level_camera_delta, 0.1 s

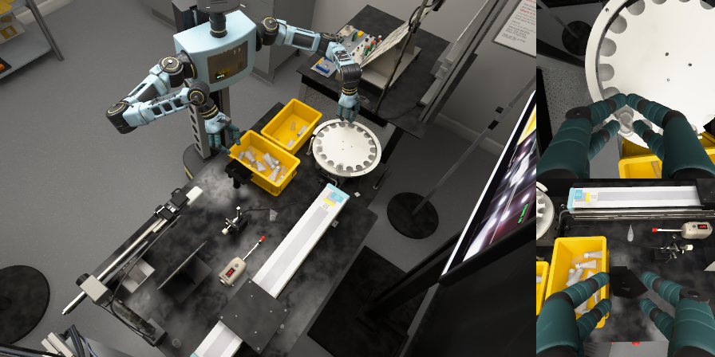R -83 1045 785, 45 82 -35, -61 0 -79, 36, tips 19 -26 131, 19 26 131, -19 26 131, -19 -26 131. L 409 1148 1036, 19 97 -18, -69 0 -72, 0, tips 19 7 130, 19 -6 131, -19 -15 131, -19 17 131. Base. Camera 2110, 5 85 53, 100 -5 0

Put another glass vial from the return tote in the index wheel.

R500500500500500500501t500500500i500500500m500500500r500500500 L501508500497500501500t500499499i500504499m500504499r500496499
